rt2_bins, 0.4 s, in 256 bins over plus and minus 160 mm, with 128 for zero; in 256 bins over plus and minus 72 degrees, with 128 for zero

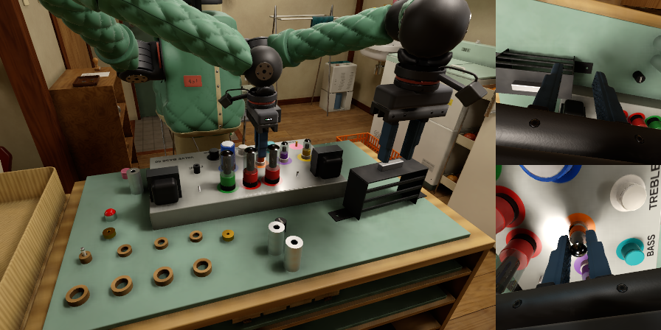R 646 76 102, 0 0 -100, -100 0 0, 19. L 908 246 210, 0 0 -100, 0 -100 0, 36. Base. Camera 1303 -129 470, -83 22 -51, 25 97 0

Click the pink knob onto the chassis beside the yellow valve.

0 128 128 127 128 128 128 181 128 128 128 128 128 128 171 128 128 128
